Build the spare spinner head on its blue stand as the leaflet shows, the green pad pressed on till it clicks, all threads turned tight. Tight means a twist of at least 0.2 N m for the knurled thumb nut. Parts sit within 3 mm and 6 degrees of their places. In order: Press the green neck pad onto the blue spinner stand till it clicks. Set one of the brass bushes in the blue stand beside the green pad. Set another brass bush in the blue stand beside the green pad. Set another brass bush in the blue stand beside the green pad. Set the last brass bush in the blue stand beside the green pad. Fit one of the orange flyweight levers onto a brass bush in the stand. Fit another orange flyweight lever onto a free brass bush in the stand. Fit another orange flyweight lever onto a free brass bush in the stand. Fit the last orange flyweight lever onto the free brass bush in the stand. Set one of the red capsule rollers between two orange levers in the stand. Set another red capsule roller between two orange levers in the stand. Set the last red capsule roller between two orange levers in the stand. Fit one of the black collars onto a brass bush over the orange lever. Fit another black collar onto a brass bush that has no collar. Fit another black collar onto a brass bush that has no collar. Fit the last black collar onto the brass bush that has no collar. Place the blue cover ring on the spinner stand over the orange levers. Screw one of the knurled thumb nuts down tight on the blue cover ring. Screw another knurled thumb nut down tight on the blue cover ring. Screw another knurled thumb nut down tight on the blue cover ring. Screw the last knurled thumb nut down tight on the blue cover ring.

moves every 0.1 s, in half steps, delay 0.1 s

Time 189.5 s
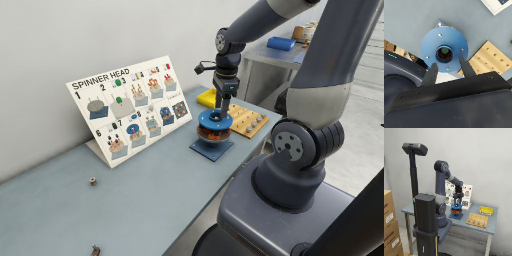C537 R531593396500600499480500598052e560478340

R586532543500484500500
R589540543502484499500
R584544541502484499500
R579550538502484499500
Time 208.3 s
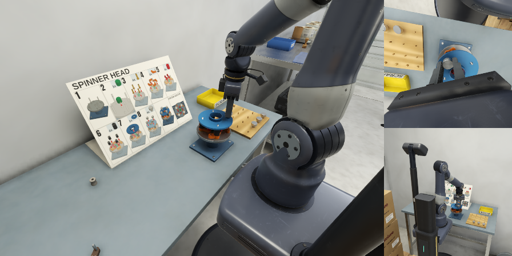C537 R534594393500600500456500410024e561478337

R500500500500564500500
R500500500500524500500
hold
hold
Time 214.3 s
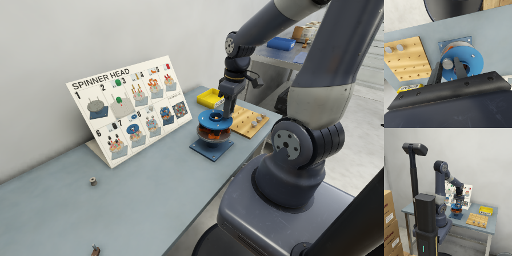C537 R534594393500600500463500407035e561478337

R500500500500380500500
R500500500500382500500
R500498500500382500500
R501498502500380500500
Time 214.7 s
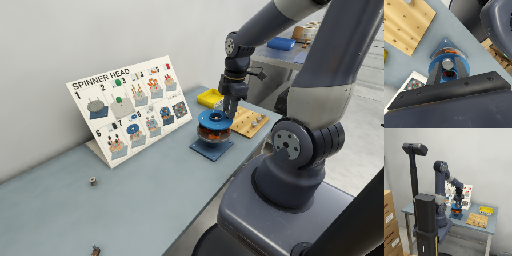C537 R534594393501600500549500413035e561478337

R501500502500382500500
R500500500500380500500
R502500499500382500500
R502500499500380500500
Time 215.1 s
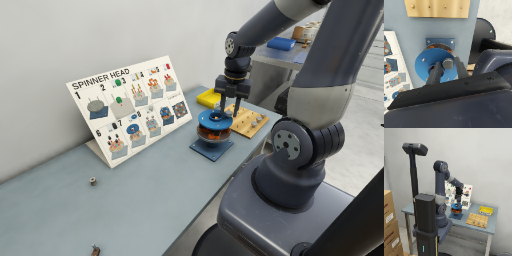C537 R534594393500600500598500483035e561478337

R503500500500378500500
R501500502500382500500
R500500500500382500500
R500500500500380500500
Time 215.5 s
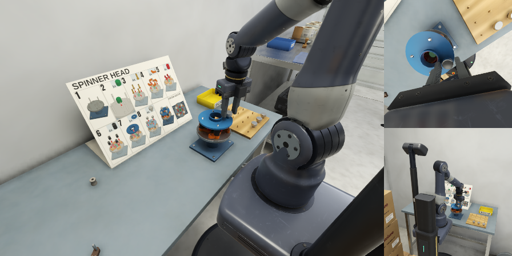C537 R534594393500600500575500566035e561478337

R500500500500380500500
R500498500502382499500
R500498500502380499500
R500500500499378498500
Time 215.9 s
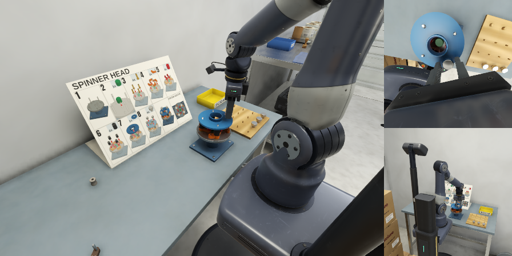C537 R534594393500600500497500600035e561478337

R501500502499378498500
R501500502500382500500
R501500502501382502500
R500500500500398500465
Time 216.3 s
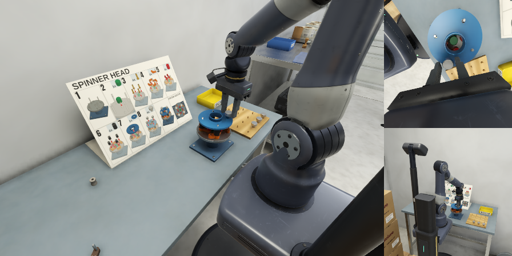C537 R534594393500600500420500560035e561478337

R500500500500474500500
R500500500500562500500
R500500500500602500500
R500500500500608500500
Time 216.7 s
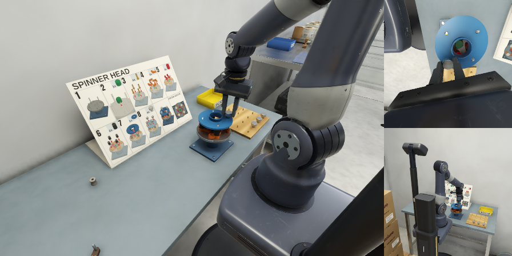C537 R534594393500600500419501559024e561478337

R502500499500612500500
R502500499500610500500
R502500499500610500500
R502500499500608500500
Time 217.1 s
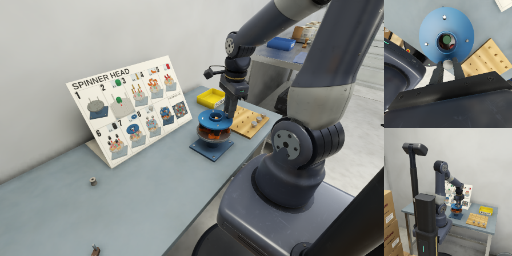C537 R534594393500600500490500599024e561478337

R502500499500608500500
R502500499500608500500
R502500499500608500500
R500500500500608500500
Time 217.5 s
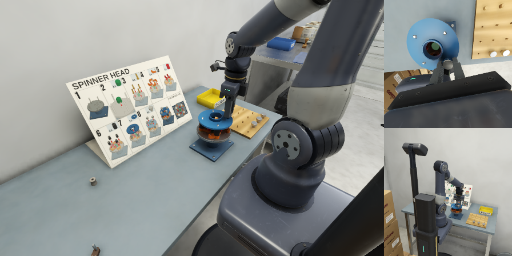C537 R534594393500600500565500576024e561478337

R500500500500610500500
R500500500500610500500
R500500500500610500500
R500500500500610500500
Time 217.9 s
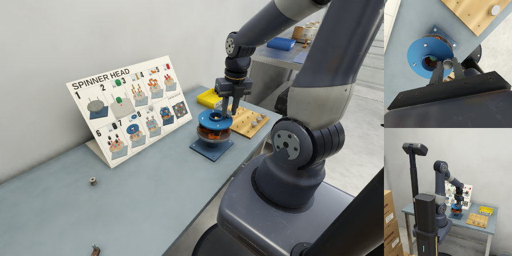C537 R534594393500600500600500504024e561478337

R500500500500608500500
R500500500500610500500
R500500500500612500500
R500500500500608500500
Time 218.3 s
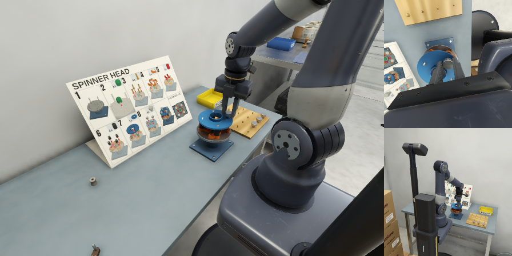C537 R534594393500600500571500429024e561478337

R500500500500596500500
R500500500500584500500
R500500500500566500500
R500500500500550500500
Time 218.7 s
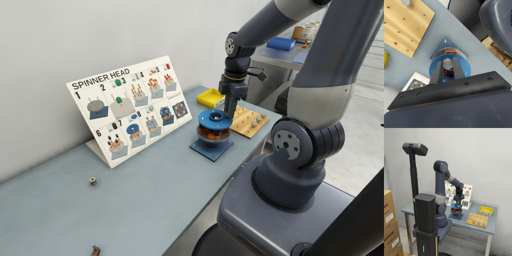C537 R534594393500600500512500401024e561478337

R500500500500528500500
R500500500500510500500
hold
hold
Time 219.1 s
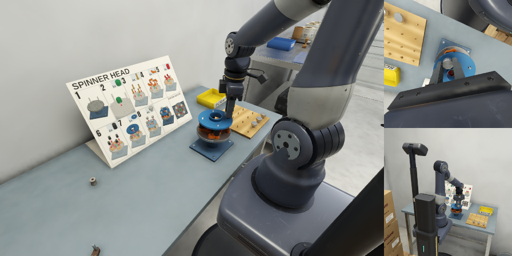C537 R534594393500600500495500400024e561478337

R502500499500520500500
R502500499500538500500
R502500499500530500500
hold
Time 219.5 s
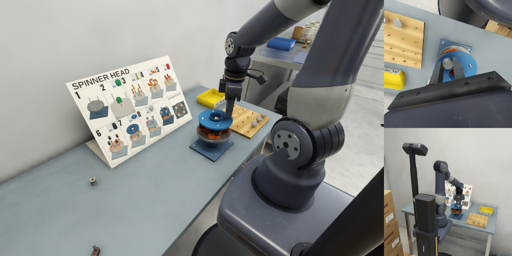C537 R534594393500600500479500402025e561478337

hold
R500500500500502500510
hold
hold
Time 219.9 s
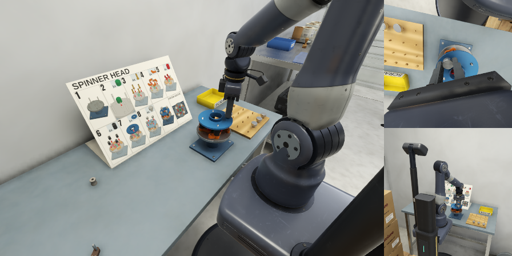C537 R534594393500600500477500403029e561478337

hold
R501496502500498500500
R504476502500484500500
R512460508500466500500
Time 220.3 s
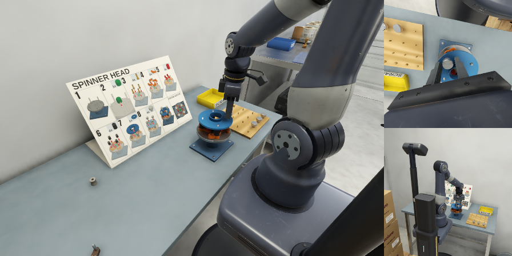C537 R534593393500600500479500402034e562478335

R537472529500444500500
R562496549500426500500
R575522558499416498500
R578540562499410498500
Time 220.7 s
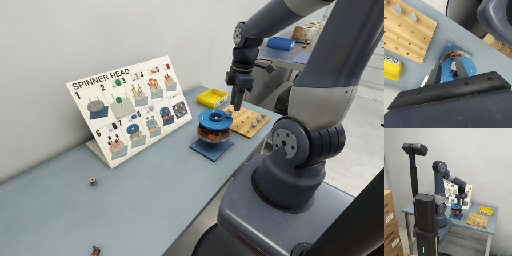C537 R544590400500600500524500403034e562478339

R577550561500410500500
R576552559502410499500
R572558554502410499500
R565566550502412499500
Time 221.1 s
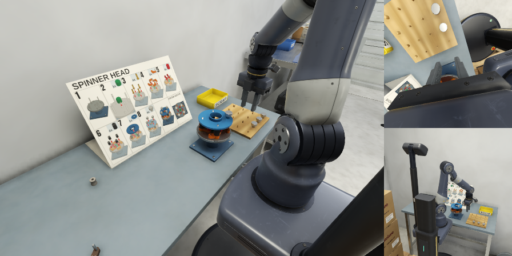C537 R560600412500600500580500440034e563481357

R552570540502420499500
R537568529502430499500
R523558518502450499500
R511542507502470499500
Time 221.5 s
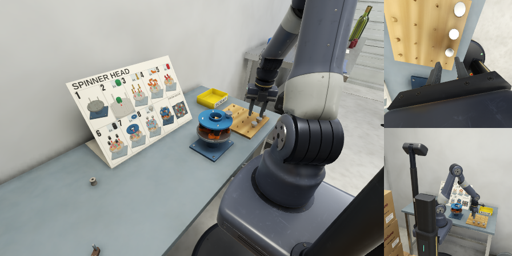C537 R571615420500600500600500492034e567488373

R503524500500486500500
R500508500500496500500
hold
hold
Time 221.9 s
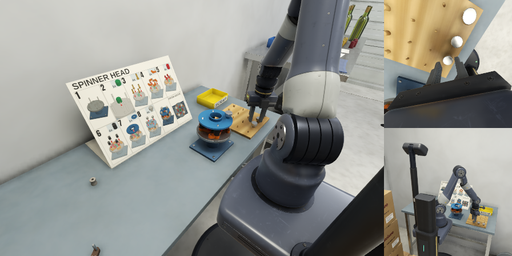C537 R572619421500600500600500501034e568489376

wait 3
R499498498
hold
R500500497
hold
hold
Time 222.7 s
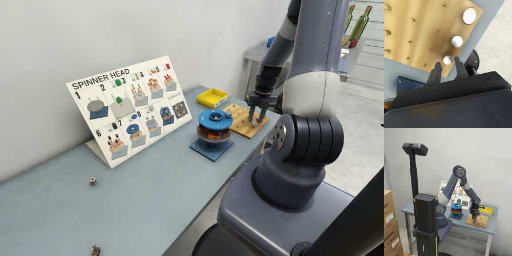C537 R571619420500600500600500501034e568489375

R500512500
R500524500
R500524500
R500516500
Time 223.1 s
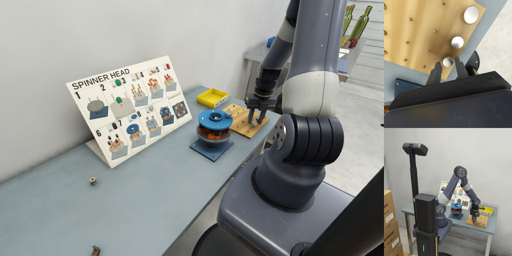C537 R571623420500600500600500501034e568491379

hold
R500502500
R500500500500500500466
hold
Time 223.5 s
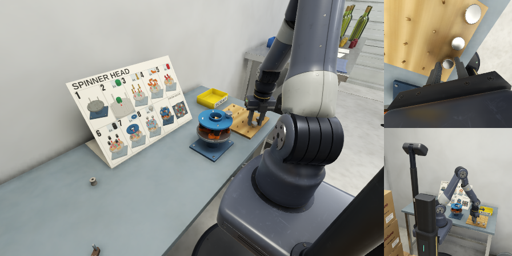C537 R571624421500600500600500501030e568492380

hold
hold
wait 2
R499478498500476500500
R497454497500450500500
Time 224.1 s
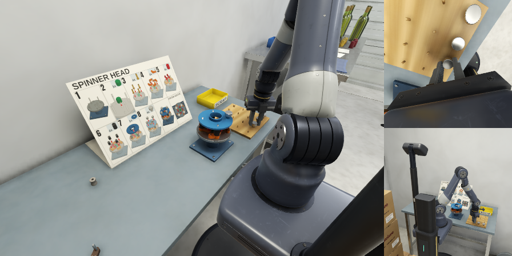C537 R571624420500600500600500503024e568491378

R489440493500426500500
R479440491500410500500
R466446487500402500500
R456452485500398500500
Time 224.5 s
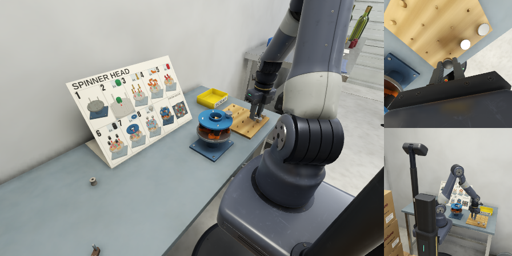C537 R568611419500600500581500558024e565485367

R450460482500400500500
R448464481500400500500
R445468478500400500500
R442472478498398501500
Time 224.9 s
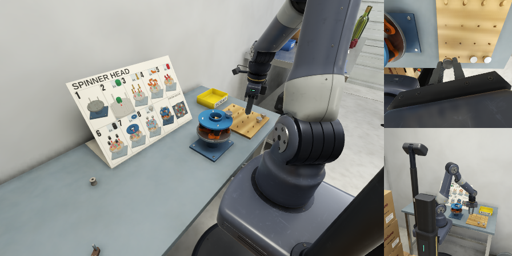C537 R557603416500600500519500598024e561481358

R442476478498398501500
R441476479500398500500
R441478479500400500500
R439478478498398501500
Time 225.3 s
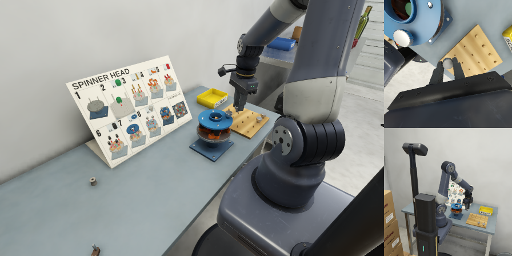C537 R544598411501600500446500584024e558480352

R442478478498400501500
R442476478501400502500
R441476479501398502500
R445480481498404501500
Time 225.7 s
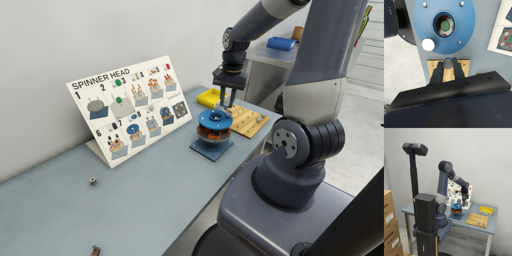C537 R531593406501600500403501523024e557479347

R455490483498428501500
R466500487498452501500
R481502493500476500500
hold
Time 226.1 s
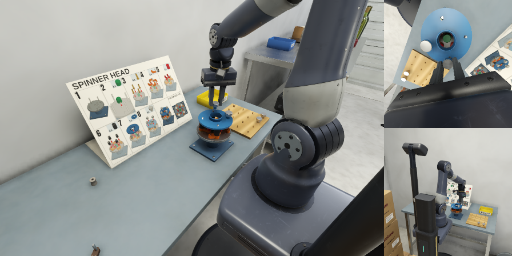C537 R522591403500600500403500475024e555479347

R501500502501500502500
hold
R502498499
R502500499
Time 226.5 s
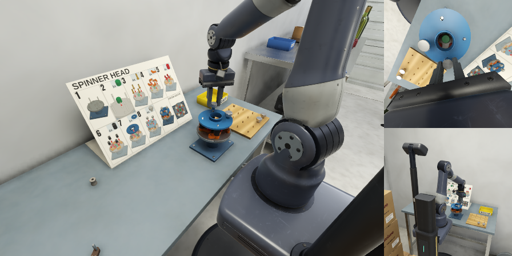C537 R522591403500600500403500474024e555479346

R503504500498500501500
R503508500
R503508500498500501500
R503506500
